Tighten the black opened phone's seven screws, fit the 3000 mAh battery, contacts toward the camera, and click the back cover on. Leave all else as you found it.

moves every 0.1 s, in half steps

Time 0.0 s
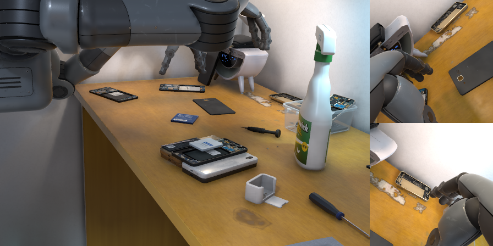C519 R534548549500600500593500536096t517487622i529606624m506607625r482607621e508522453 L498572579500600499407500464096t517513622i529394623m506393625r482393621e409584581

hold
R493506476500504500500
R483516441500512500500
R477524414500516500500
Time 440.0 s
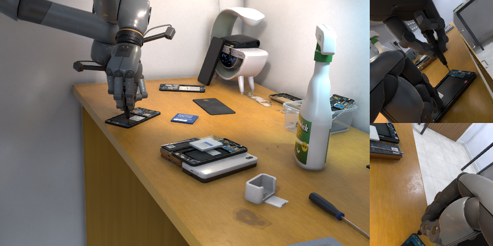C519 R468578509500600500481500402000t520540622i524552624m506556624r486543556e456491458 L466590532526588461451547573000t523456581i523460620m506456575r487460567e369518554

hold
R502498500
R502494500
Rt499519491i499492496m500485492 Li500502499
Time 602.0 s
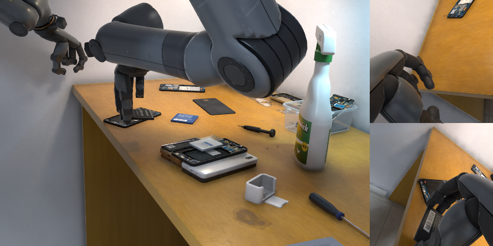C519 R468577490501600500480500598055t517511624i527583625m506583625r486543556e520523390 L421574564500600500455500411014t517475608i526432609m506456575r487459567e345483496

hold
L500500502
R500498500 L500498500
Re505506503 Le496504499
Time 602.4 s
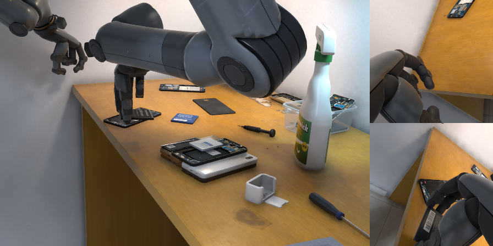C519 R468577490501600500480500598055t517511624i527583625m506583625r486543556e520523390 L421574564500600500455500411014t517475608i526432609m506456575r487459567e345483496

Re507512504 Le496506501
Re507518504 Le494506501
Re507520504 Le493504502
R500498500e509524506 L500498500e493506502
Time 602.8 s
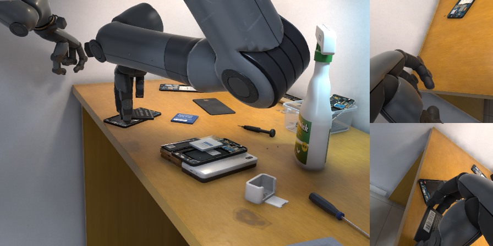C519 R468577491501600500480500598055t517511624i527583625m506583625r486543556e522527391 L421575564500600500455500411014t517475608i526432609m506456575r487459567e344484496

Re509528506 Le494508501
Re509530506 Le494508501
Re508532508 Le494508501
Re508534508 Le494510501
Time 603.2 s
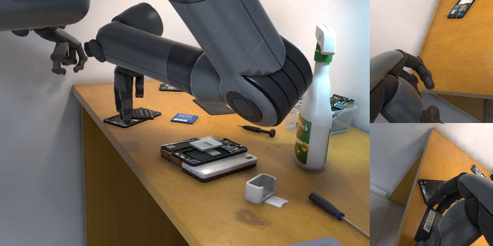C519 R468577491501600500480500598055t517511624i527583625m506583625r486543556e524533392 L421574564500600500455500411014t517475608i526432609m506456575r487459567e342486497

Re508534510 Le494510499
Re508532510 Le494510499
Re508532510 Le495510497
Re507532512 Le495510497
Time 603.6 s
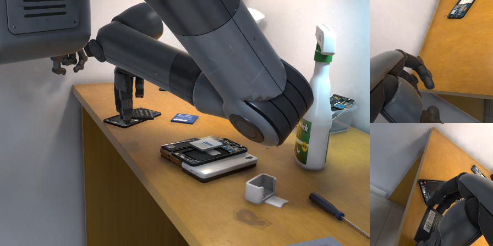C519 R468577491501600500480500598055t517511624i527583625m506583625r486543556e525540394 L421574564500600500455500411014t517475608i526432609m506456575r487459567e341489496

Re507532512 Le495510497
Re507532512 L498500500e497512495
Re505532514 Le497512495
R499500498e505530512 Le497512495
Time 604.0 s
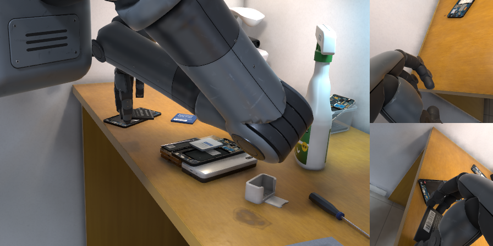C519 R468577491500600500480500598055t517511624i527583625m506583625r486543556e527547396 L421574564500600500455500411014t517475608i526432609m506456575r487459567e340491495

Re504524511 Le499510496
R500500500e504520509 L500502500e499508498
Re502516507 Le499508498
hold
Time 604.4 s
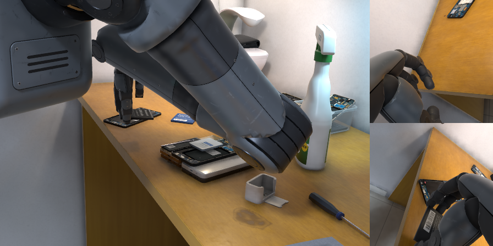C519 R468577491500600500480500598055t517511624i527583625m506583625r486543556e527552398 L421575564500600500455500411014t517475608i526432609m506456575r487459567e340493494

Re501508504 Le500504498
hold
hold
R500500500
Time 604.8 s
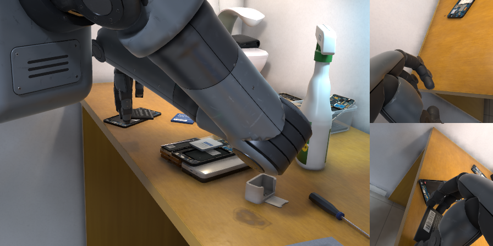C519 R468577491501600500480500598055t517511624i527583625m506583625r486543556e528553399 L421574565500600500455500411014t517475608i526432609m506456575r487459567e340493494

hold
hold
R497502520498486501500
R494502542493472502500t500514499i500494500
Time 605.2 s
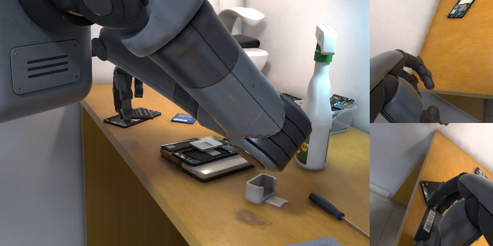C519 R468577493500600499473501596055t517511624i527583625m506583625r486543556e528552400 L421574564500600500455500411014t517475608i526432609m506456575r487459567e340494494

R493502554493466504500 L500502500
R494502552494464507500
R494502550497464505500
R492500550497466505500
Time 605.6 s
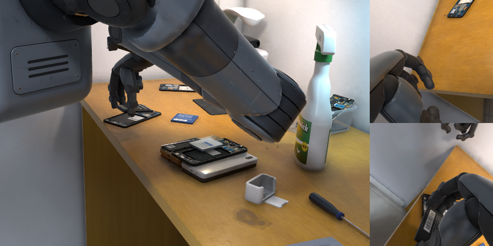C519 R466578504497600494449504586055t516511624i527583625m506583625r486543556e528546411 L421575564500600500455500411014t517475608i526432609m506456575r487459567e340494494

R492500550495466505500
R492502552496466507500
R494502552496466507500
R494502550496466507500
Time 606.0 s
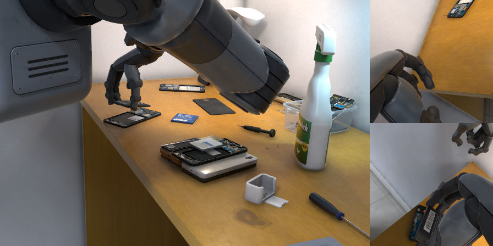C519 R465578515495599489428504570055t516511624i527583625m506583625r486543556e524540423 L421575564500600500455500411014t517475608i526432609m506456575r487459567e340494494

R494500550498466508500
R493500548498468508500
R495500530499480504500
hold
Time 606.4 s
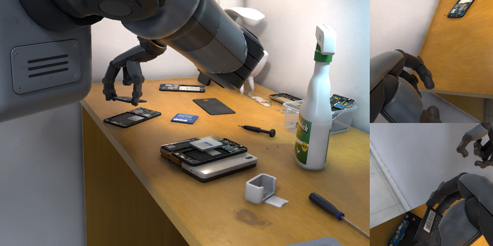C519 R463578523492599486417502555055t516511624i527583625m506583625r486543556e516533434 L420575565500600500455500411014t517475608i526432609m506456575r487459567e340494494

hold
hold
R500500500500500500500
hold
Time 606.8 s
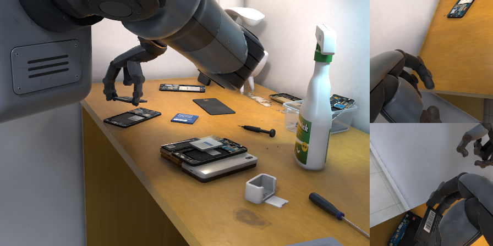C519 R463578523493599486417502555055t516511624i527583625m506583625r486543556e516533434 L421575564500600500455500411014t517475608i526432609m506456575r487459567e340494494

R497508495500502500500t502514499
R496520489502506499500
R497526487502508499500
R496524489502506499500
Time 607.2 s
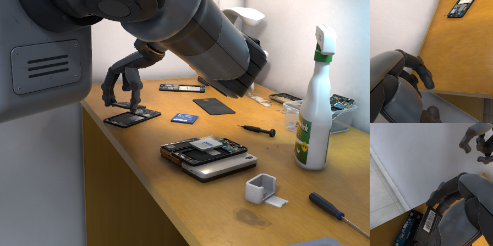C519 R463583521493599487419502559055t517511624i527583625m506583625r486543556e516536432 L421575564500600500455500411014t517475608i526432609m506456575r487459567e340494494

R498522493
R499518498
R500512500
hold
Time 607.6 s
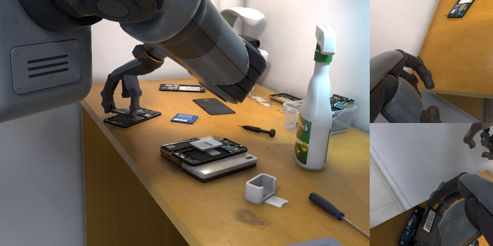C519 R462586521493599488419502559055t517511624i527583625m506583625r486543556e516538431 L421575564500600500455500411014t517475608i526432609m506456575r487459567e340494494

R500500498
R500500498
hold
hold
